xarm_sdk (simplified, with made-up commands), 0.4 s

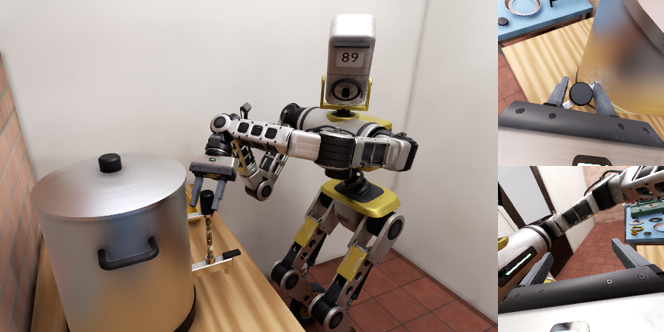R 287 0 347, -28 96 -7, 96 28 -6, 110. L 598 80 275, 56 44 -71, 62 -79 0, 46. Base. Camera 933 767 702, -51 -76 -40, -83 56 0
right.set_servo_cartesian([286.8, 0.0, 346.5, -139.3, -84.8, 65.5])
right.set_gripper_position(850)
left.set_servo_cartesian([598.5, 79.9, 275.5, -179.9, -45.1, 38.0])
left.set_gripper_position(354)
base.move(0.0, 0.0, 0.0)

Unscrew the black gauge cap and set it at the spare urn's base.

right.set_servo_cartesian([286.7, 0.4, 346.6, -139.4, -84.8, 65.7])
left.set_servo_cartesian([599.9, 70.4, 274.9, -180.1, -45.0, -12.3])
base.move(-0.3, 0.0, 0.0)
